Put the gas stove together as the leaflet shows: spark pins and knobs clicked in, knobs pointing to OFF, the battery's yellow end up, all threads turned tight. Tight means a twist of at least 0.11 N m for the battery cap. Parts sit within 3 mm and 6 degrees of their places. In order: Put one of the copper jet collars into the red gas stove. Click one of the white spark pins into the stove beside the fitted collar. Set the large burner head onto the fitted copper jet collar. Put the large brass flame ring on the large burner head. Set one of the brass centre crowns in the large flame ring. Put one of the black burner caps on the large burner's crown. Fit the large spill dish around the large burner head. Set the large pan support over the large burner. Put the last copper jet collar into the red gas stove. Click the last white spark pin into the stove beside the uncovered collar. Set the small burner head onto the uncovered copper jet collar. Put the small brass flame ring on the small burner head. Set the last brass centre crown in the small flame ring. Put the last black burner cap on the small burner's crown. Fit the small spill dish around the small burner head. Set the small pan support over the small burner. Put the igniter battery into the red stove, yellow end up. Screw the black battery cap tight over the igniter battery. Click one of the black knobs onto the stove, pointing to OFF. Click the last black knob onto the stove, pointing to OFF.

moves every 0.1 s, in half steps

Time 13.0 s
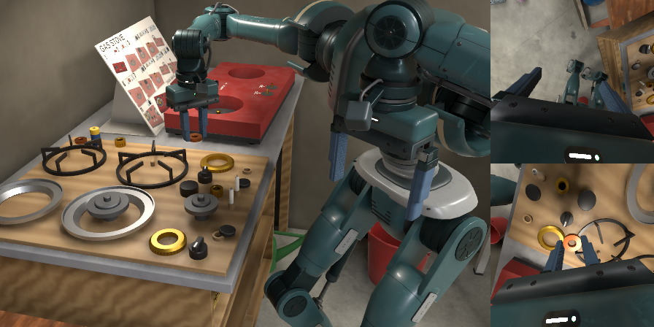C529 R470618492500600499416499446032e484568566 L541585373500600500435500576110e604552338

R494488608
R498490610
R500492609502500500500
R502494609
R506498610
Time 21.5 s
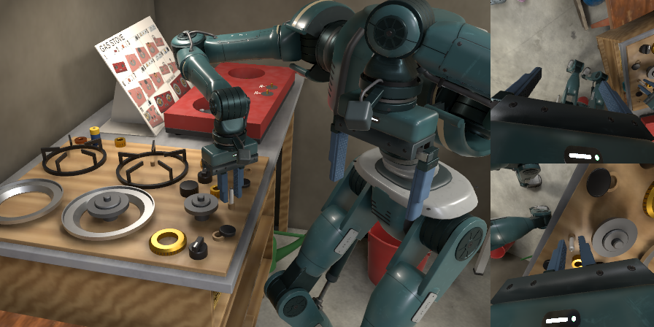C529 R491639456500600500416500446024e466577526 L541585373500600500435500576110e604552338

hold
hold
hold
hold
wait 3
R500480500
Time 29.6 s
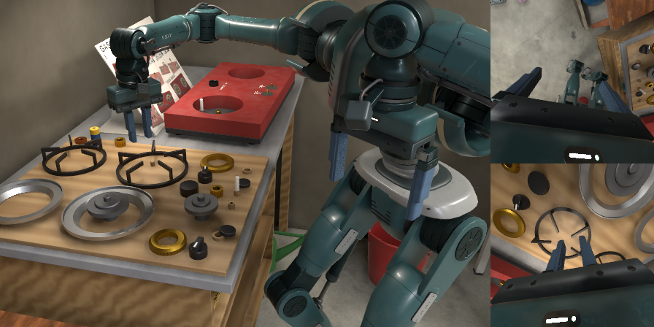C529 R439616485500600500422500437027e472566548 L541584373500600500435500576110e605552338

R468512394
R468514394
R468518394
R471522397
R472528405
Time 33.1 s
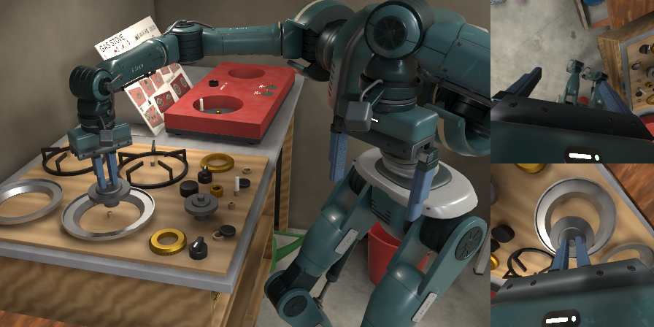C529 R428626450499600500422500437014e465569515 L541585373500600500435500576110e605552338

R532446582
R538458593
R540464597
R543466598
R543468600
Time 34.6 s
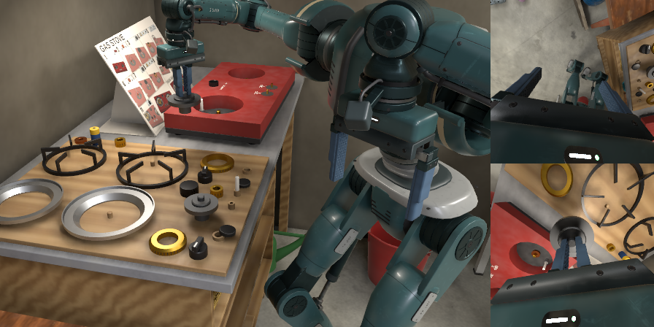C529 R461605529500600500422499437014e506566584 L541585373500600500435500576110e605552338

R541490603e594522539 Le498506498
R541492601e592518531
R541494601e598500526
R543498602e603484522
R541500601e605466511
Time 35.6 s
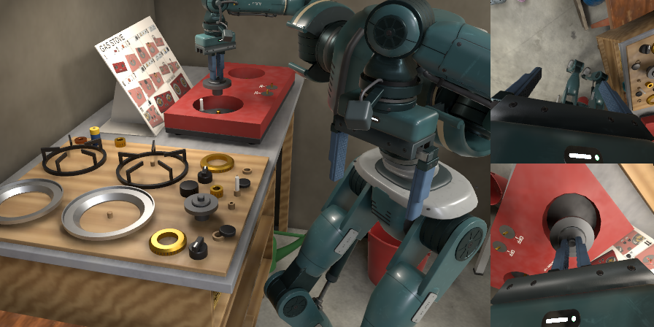C529 R479610572500600500422500437014e551562592 L541584373500600500435500576110e604553338

R500506500
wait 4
R500498498
hold
hold
hold
R502512500
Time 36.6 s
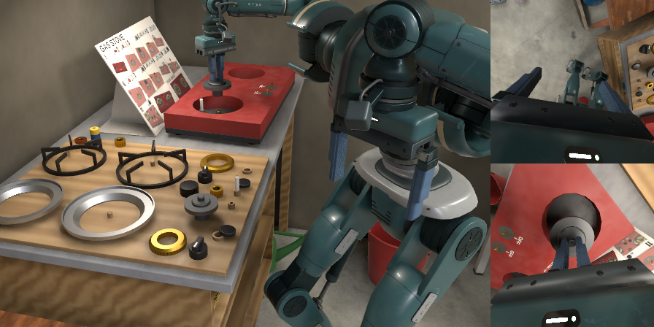C529 R479611572500600500422500437014e551562592 L541585373500600500435500576110e604553338

R502526500
R502538500
R500544500
R500540500
R500528500
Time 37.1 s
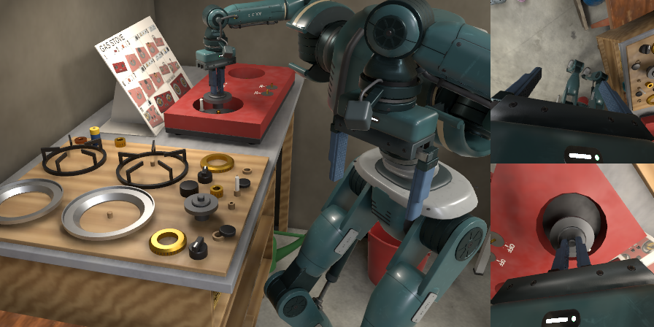C529 R479621572500600500422500437014e551562592 L541585373500600500435500576110e604553338

R500518500
R502514500
R500514500
R500516500e498506500
R500514500e498506500
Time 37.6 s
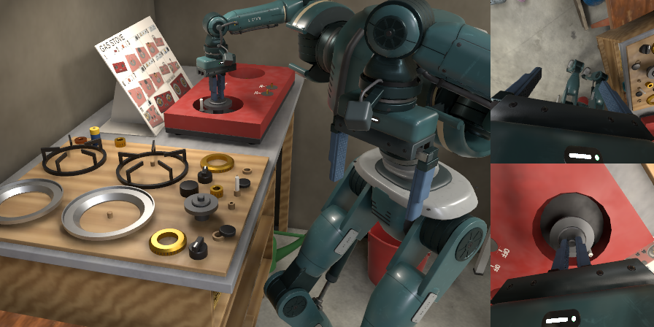C529 R479626572500600500422500437014e551562592 L541585373500600500435500576110e604553338

R500510498e498506500
hold
R500502500
hold
hold
R500502500500500500510
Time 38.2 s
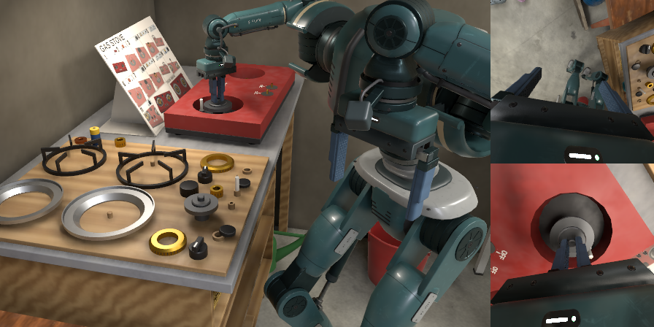C529 R479627572500600500422500437014e551563592 L541585373500600500435500576110e604553338

hold
hold
hold
R502488498
R501470494
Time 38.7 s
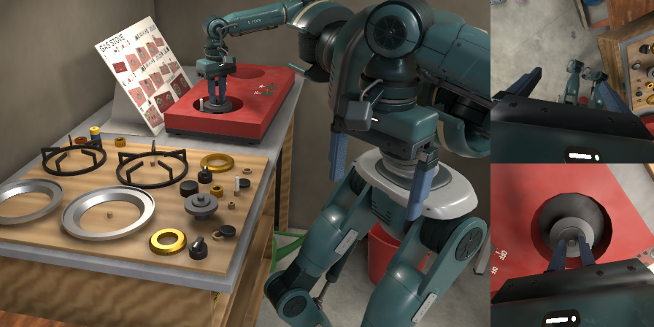C529 R479627572500600500422500437024e551563592 L541585373500600500435500576110e604553338

R499460470
R497464434
R497478405500500500540e456506503
R497492393500500500540
R498502387500500500540
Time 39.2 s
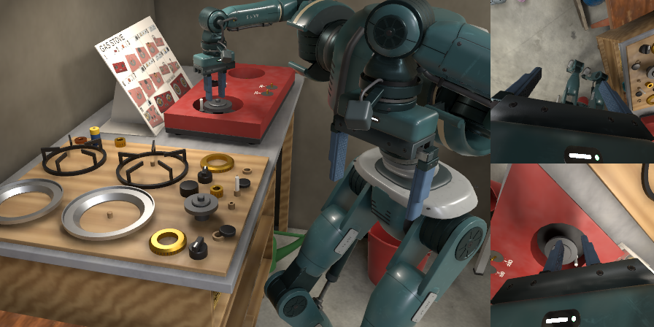C529 R478619554499600500422500437038e543563592 L541584373500600500435500576110e604552338

R498506387500500498540
R500510389500500498540
R502518388498500500540
R504524390498500500535
R506526392
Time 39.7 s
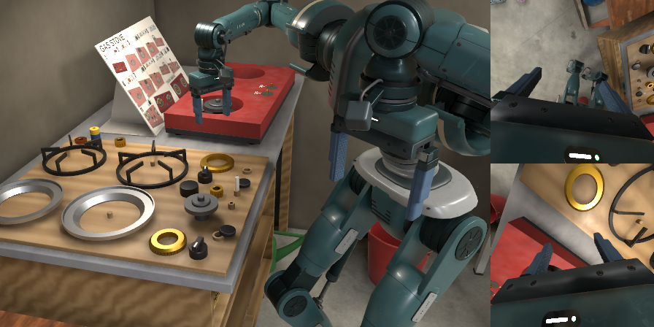C529 R478623524500600501422500437083e517564588 L541585373500600500435500576110e604552338

R509536397
R510552411
R508560438
R505554469
R501538492
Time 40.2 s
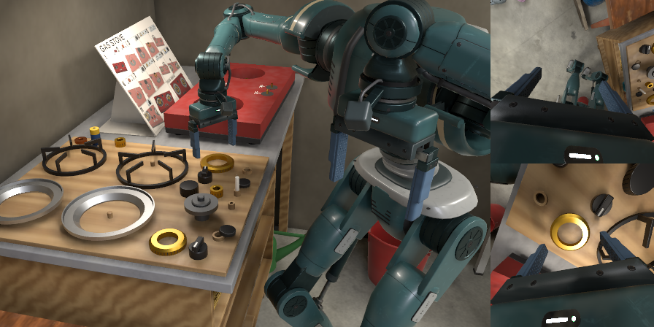C529 R480636505500600501422501437100e496570577 L541585373500600500435500576110e604552338

hold
hold
R500500500
hold
R502508502
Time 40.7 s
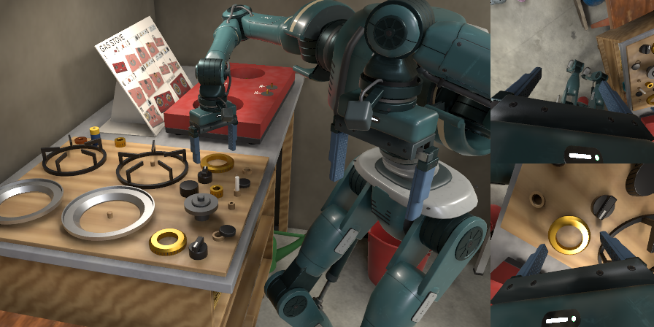C529 R480638504500600500422500437100e496571577 L541585373500600500435500576110e604552338

R507520505
R507528507
R505528503
R502520502
hold
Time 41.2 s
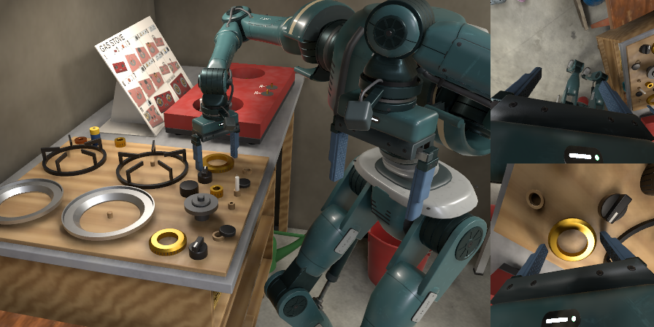C529 R481644505500600500422500437100e496572577 L541585373500600500435500576110e604552338

R500502500
R500500500500500500460
R500500500500500500460
R500500500500500500460
R500500500500500500460
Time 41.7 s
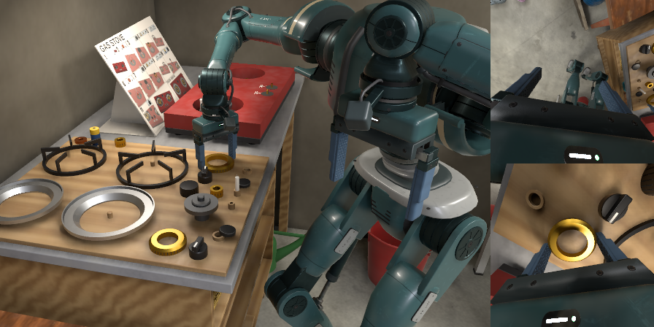C529 R481644505500600500422500437086e496572577 L541585373500600500435500576110e604552338

R500500500500500500490
R500500500500500500490
R500500500500500500490
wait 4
R498476500
R497450507
R496428525
R492420550
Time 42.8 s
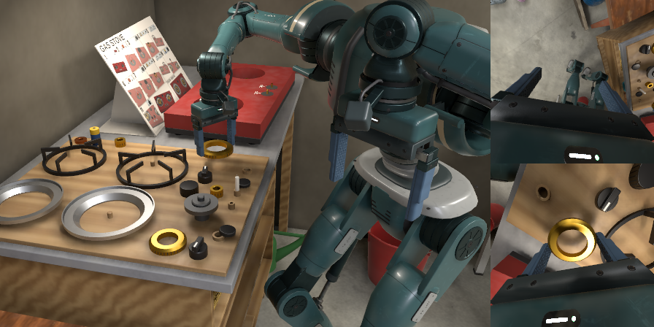C529 R481633509500600500422500437086e499569579 L541585373500600500435500576110e604552338

R490430577e585474549
R490448597e606482551
R491460607e612488542
R494466608
R496472610
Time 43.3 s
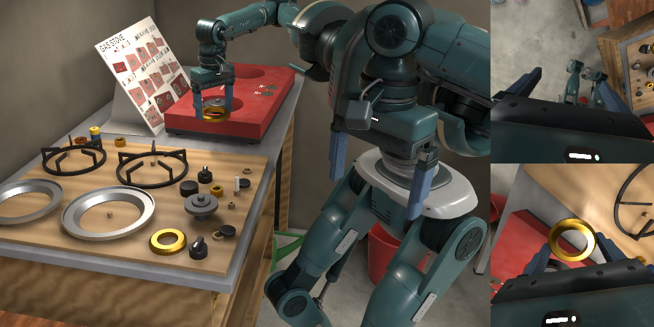C529 R479620535500600499422500437086e526564591 L541584373500600500435500576110e604552338

R498476612
R500480613e588496508
R502484611e571500500
R502492609e561498498
R500500601e544498497
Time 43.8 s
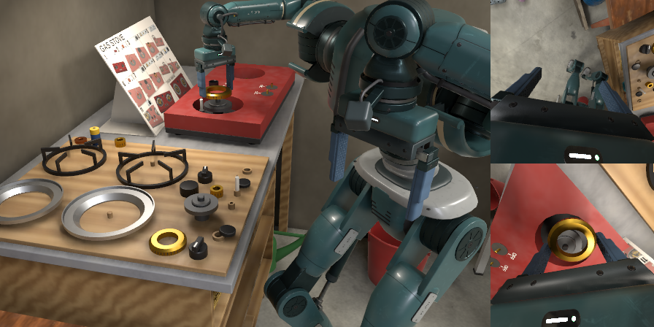C529 R479617565500600499422500437086e548562592 L541585373500600500435500576110e604553338

R501516569
R500526536
R500520512
hold
hold
hold
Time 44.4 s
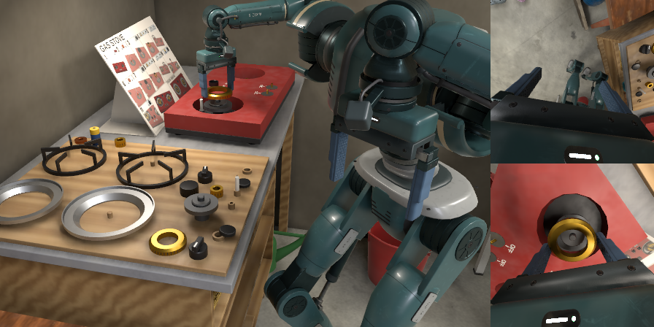C529 R480621572500600500422500437086e551562592 L541585373500600500435500576110e604553338

R500510500
R498522498
R498524498
R500520500
R502518500
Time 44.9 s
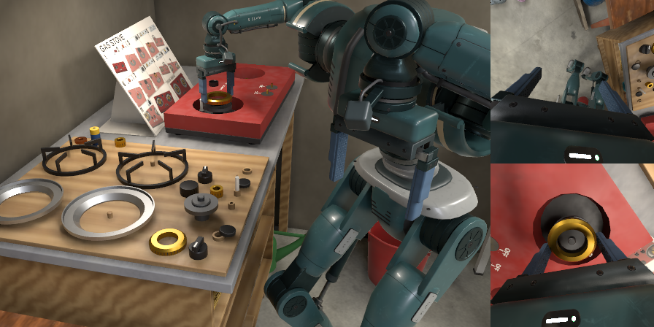C529 R479625572500600500422500437086e551562592 L541585373500600500435500576110e604553338

R500514500
R500512500
R500508500
R500504500
hold
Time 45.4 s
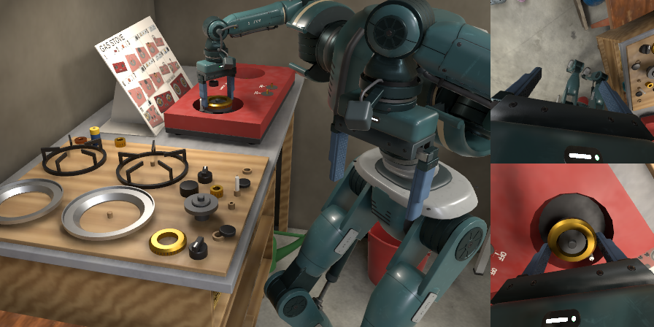C529 R479628572500600500422500437086e550562592 L541585373500600500435500576110e604553338

hold
R500502500500500502511
hold
R500500500500500500500
hold
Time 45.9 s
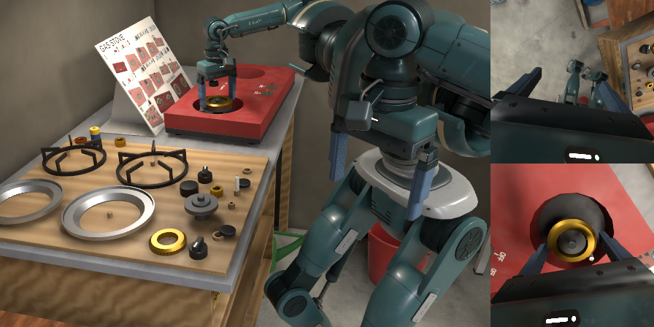C529 R479628572500600500422500437097e551562592 L541585373500600500435500576110e604553338

R500488498e500504500
R499470496e502504500
R494458479e494500501
R486456450e470504503
R477464421500500500460
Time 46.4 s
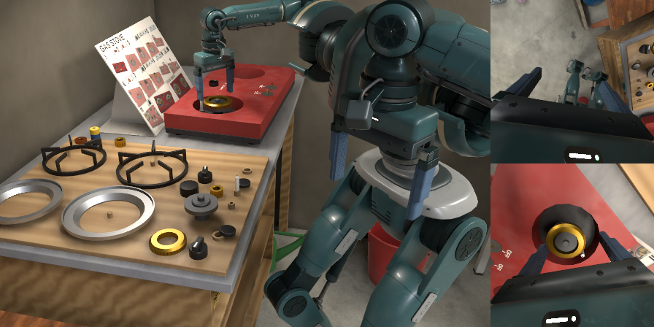C529 R477620565500600500422500437096e548563592 L541584373500600500435500576110e604552338

R470476406500500500460
R473488399500500500460
R477494396500500500460
R481496396
R482498393
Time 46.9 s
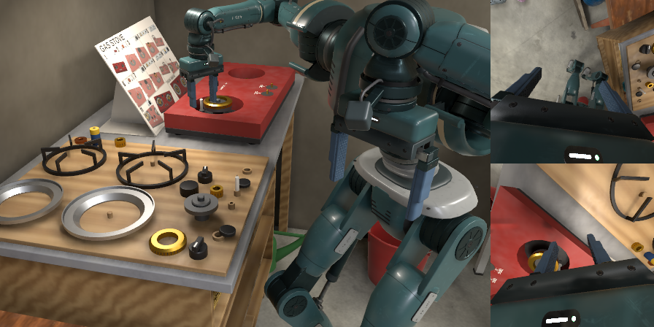C529 R471617538500600501422500437051e526563591 L541585373500600500435500576110e604552338

R489502394
R493504396
R499504395
R505506394
R511510395
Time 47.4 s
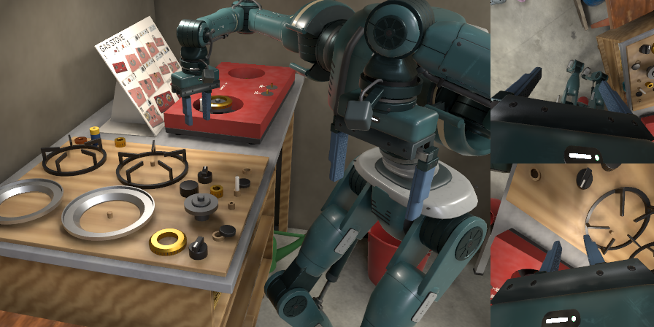C529 R470618509499600501422500437043e500567580 L541585373500600500435500576110e604552338

R515512396
R522514397
R528516398e425512423
R536520401498500498500
R539524404
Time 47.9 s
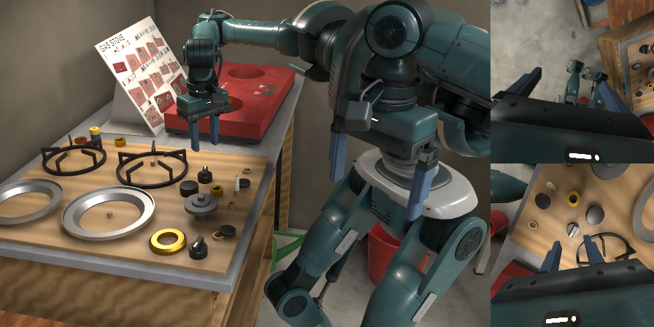C529 R477622482500600500422500437043e479571559 L541585373500600500435500576110e604553338

R539536417
R535552429
R524558451
R513554478
R503536495
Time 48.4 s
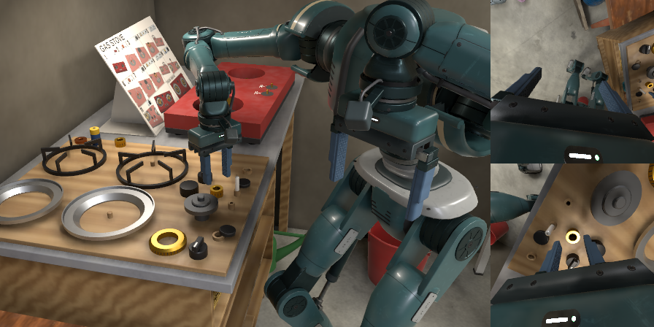C529 R483635469500600500422500437043e471579543 L541585373500600500435500576110e604552338

hold
hold
R500500500
hold
R498508502
R494522503
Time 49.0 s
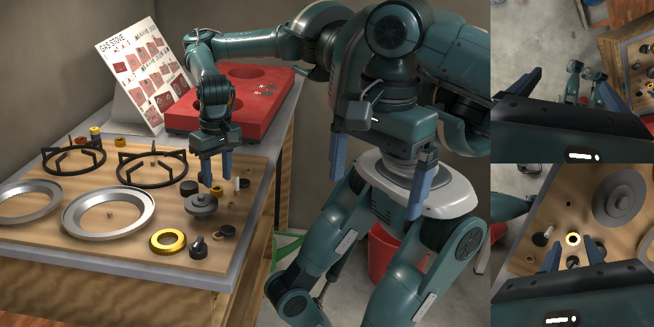C529 R483637469500600500422500437043e471580543 L541585373500600500435500576110e604552338

R494530503
R498528500
R500518500
hold
hold
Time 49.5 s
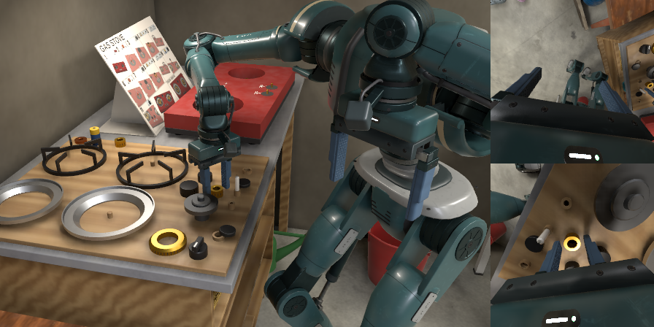C529 R483642470500600500422500437043e472582544 L541585373500600500435500576110e604552338

R500500500500500500460
R500500500500500500460
R500500500500500500460
hold
hold
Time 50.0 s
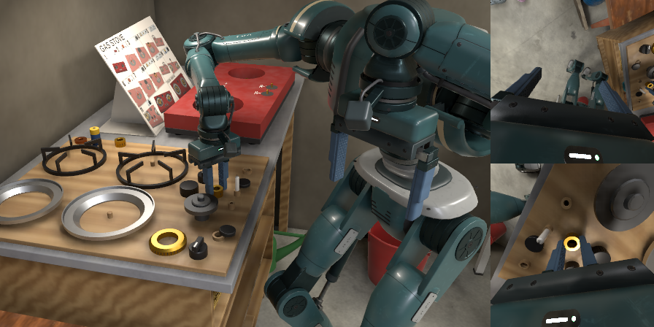C529 R483642470500600500422500437027e472582544 L541585373500600500435500576110e604552338

hold
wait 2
R495478509
R489456520
R477438542e516460546
R468432566e529454568
